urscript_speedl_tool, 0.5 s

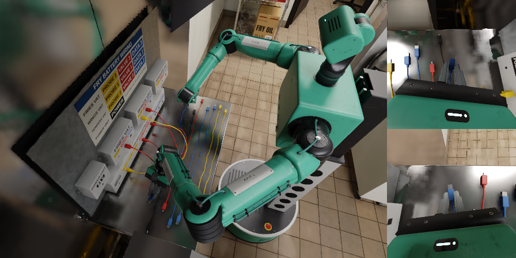R 14 1001 989, 3 79 61, 100 0 -6, 14. L -128 963 366, -31 79 -53, -86 0 51, 14. Base. Camera 1043, 4 79 61, 100 -5 0

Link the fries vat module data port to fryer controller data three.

speedl(in_tool([-0.007, -0.050, -0.017, 0.35, 0.01, -0.45]), a=5) # right
rq_move(255) # right
speedl(in_tool([0.011, 0.035, -0.124, -0.41, -0.01, 0.54]), a=5) # left
rq_move(255) # left
set_base([0.000, 0.000, 0.000])
